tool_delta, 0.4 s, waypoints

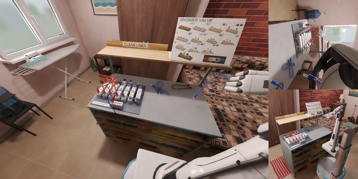R 539 354 394, -1 64 77, -100 -7 4, 0, tips 24 52 154, 26 78 156, 9 65 88, -15 62 79, -31 59 72. Base. Head 14 43. Camera 1541, 0 69 73, 100 0 0

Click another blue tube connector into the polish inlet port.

R491503494499499500500t504525486i505477485m500500499r501501499l501500500
